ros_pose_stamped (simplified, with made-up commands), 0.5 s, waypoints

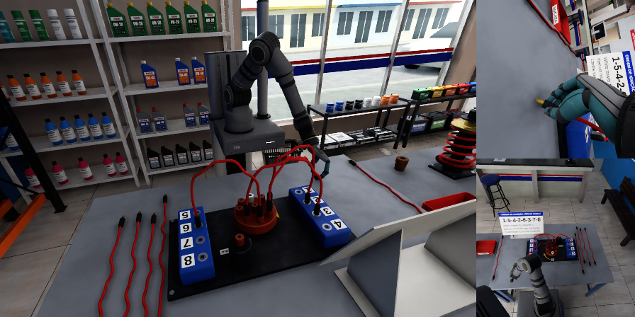R 398 223 31, 23 -32 -92, 81 58 0, 9, tips 13 28 104, 19 49 105, 4 50 105. Base. Camera 1051 -229 531, -86 19 -48, 24 97 -5
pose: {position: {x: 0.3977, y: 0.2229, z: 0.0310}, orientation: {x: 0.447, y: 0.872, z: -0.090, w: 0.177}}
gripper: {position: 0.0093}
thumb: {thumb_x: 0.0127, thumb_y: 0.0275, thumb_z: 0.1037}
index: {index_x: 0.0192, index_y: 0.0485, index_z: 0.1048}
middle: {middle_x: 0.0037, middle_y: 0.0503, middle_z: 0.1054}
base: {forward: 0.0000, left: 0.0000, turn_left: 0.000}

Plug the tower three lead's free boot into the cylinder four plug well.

pose: {position: {x: 0.4340, y: 0.2190, z: 0.1194}, orientation: {x: 0.478, y: 0.820, z: -0.170, w: 0.267}}
gripper: {position: 0.0000}
thumb: {thumb_x: 0.0147, thumb_y: 0.0424, thumb_z: 0.0983}
index: {index_x: 0.0172, index_y: 0.0403, index_z: 0.1013}
middle: {middle_x: 0.0033, middle_y: 0.0436, middle_z: 0.1026}
base: {forward: 0.0002, left: 0.0004, turn_left: 0.000}
